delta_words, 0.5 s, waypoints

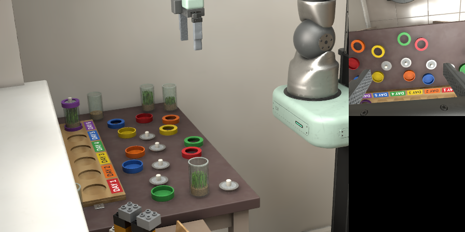R 26 352 1485, 0 100 0, 28 0 -96, 110. Camera 659, -2 36 93, 100 5 0

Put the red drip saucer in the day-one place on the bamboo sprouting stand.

R left 21 down 27 away 28 close 42
